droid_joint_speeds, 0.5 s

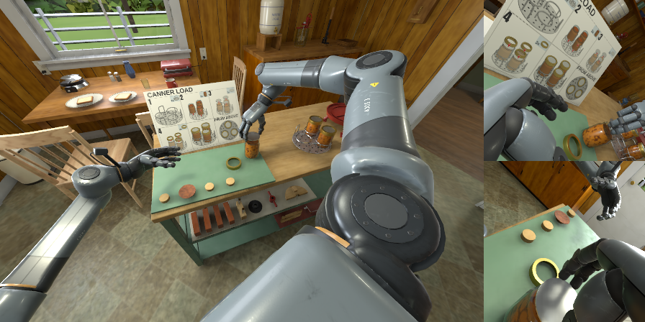R joints 90 84 -105 72 152 -75 -94, 546 -433 133, 0 1 -100, 11 99 1, 61, tips 17 7 124, 27 85 125, 6 85 124, -13 40 64. L joints 44 30 -45 71 -58 47 -158, 577 -99 166, -47 -87 -12, -85 42 31, 88, tips 17 6 124, 28 -99 125, 6 -99 125, -17 -99 121. Torso joints 607. Base. Head -37 46. Camera 114 -48 563, 55 -42 -72, -60 -80 0

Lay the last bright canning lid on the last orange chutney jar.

[-0.15, 0.02, 0.16, 0.04, -0.08, 0.04, 0.01, 0.39, 0.000, 0.000, 0.000, 0.000, 0.000, 0.000, 0.000, 0.000, 0.000, 0.000, 0.000, 0.000, 0.00, 0.00, 0.00, 0.00, 0.00, 0.00, 0.00, 0.08, 0.000, 0.000, 0.000, 0.000, 0.000, 0.000, 0.000, 0.000, 0.000, 0.000, 0.000, 0.000, 0.001, 0.000, 0.000, 0.000, 0.00, 0.00]
